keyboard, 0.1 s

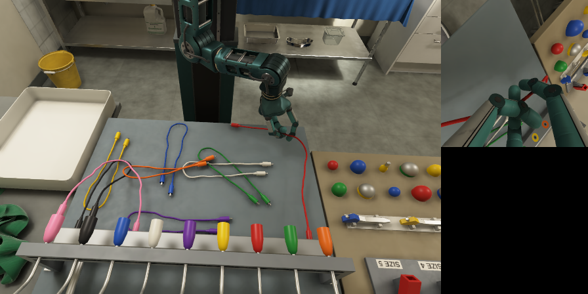R 218 614 517, 36 84 -42, 21 -51 -84, 20, tips 0 30 106, 15 9 152, 7 -4 136. Base. Camera 1526, 2 79 61, 100 -3 0

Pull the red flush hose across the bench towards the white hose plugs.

> d3 f9 w2 i1 q1 j1
